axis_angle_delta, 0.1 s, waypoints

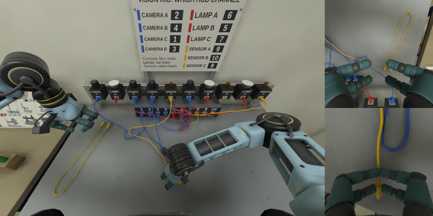R 243 -52 17, 0 0 -100, 58 -81 0, 0, tips 19 -4 107, 19 6 107, -19 11 107, -19 -12 107. L 350 291 235, 0 -1 -100, 0 100 -1, 25, tips 19 21 109, 19 -21 109, -19 -20 109, -19 20 109. Base. Head 0 47. Camera 133 1 573, 68 0 -73, 0 -100 0

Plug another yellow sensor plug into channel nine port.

right position: 0.0 0.0 0.7; rotation: 0.00 -0.07 1.00 0.9; thumb: 0.0 1.1 -0.9; index: 0.0 -1.6 -1.6; middle: 0.0 -1.6 -1.4; ring: 0.0 1.6 -1.4
left position: 0.0 0.0 -0.1; gripper: 2.7; thumb: 0.0 0.0 0.0; index: 0.0 0.0 0.0; middle: 0.0 0.0 0.0; ring: 0.0 0.0 0.0
base: 0.0 0.0 0.0
head: 0.3 0.0
